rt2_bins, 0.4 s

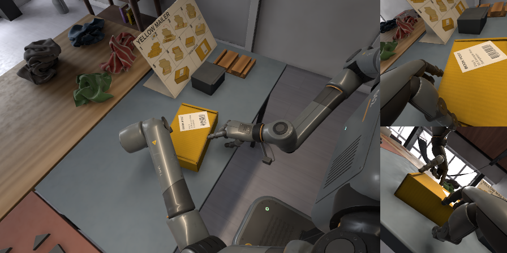R 418 -63 53, 46 10 -88, 86 18 47, 30, tips 21 25 124, 28 99 126, 6 44 75, -13 40 67. L 588 57 75, -29 -13 -95, -76 64 15, 71, tips 17 13 122, 29 -105 124, 6 -43 75, -13 -41 67. Base. Camera 230 311 794, 37 -41 -83, -83 -55 -10

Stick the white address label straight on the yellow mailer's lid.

0 132 129 128 128 128 128 172 128 128 128 128 128 128 128 128 128 128 128 128 128 128 128 128 128 128 110 127 127 127 128 128 128 128 128 128 128 128 128 128 128 128
